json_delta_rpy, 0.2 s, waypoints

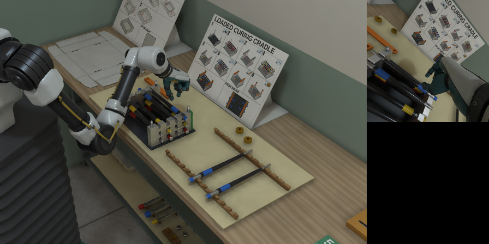R 515 -329 135, 0 -1 -100, 95 -31 0, 7, tips 15 32 124, 15 63 126, 6 44 71, -10 41 64, -21 39 58. Base. Camera -793 -1117 1138, 70 40 -59, 50 -87 0

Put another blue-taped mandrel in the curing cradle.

{"arm": {"position": {"x": 0.2, "y": -44.6, "z": 13.9}, "rotation": {"roll": 0.1, "pitch": 0.0, "yaw": 9.0}, "thumb": {"thumb_x": 0.1, "thumb_y": -0.6, "thumb_z": 0.0}, "index": {"index_x": -0.4, "index_y": -0.3, "index_z": -0.1}, "middle": {"middle_x": 0.0, "middle_y": 0.0, "middle_z": 2.0}, "ring": {"ring_x": 0.0, "ring_y": 0.2, "ring_z": 1.4}, "little": {"little_x": -0.1, "little_y": 0.6, "little_z": 1.4}}, "base": {"forward": 0.0, "left": 0.1, "turn_left": 0.0}}
